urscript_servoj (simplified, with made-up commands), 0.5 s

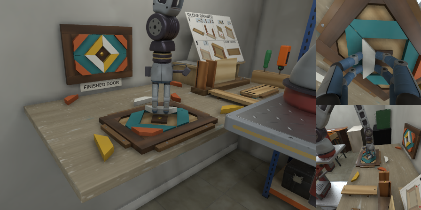R joints -12 40 127 0 13 -126, 650 87 40, -2 0 -100, -74 67 1, 25, tips 19 -19 147, 18 22 147, -18 20 147, -18 -21 146. Torso joints 492. Camera 158 526 287, 71 -62 -34, -64 -76 4
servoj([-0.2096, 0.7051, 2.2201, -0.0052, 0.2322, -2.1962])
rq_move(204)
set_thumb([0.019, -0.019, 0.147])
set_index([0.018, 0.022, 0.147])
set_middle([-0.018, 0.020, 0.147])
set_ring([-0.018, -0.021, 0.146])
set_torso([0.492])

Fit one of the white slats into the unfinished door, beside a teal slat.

servoj([-0.2063, 0.7196, 2.2169, -0.0055, 0.2201, -2.1987])
rq_move(233)
set_thumb([0.019, -0.007, 0.143])
set_index([0.018, 0.006, 0.142])
set_middle([-0.018, 0.005, 0.141])
set_ring([-0.018, -0.006, 0.141])
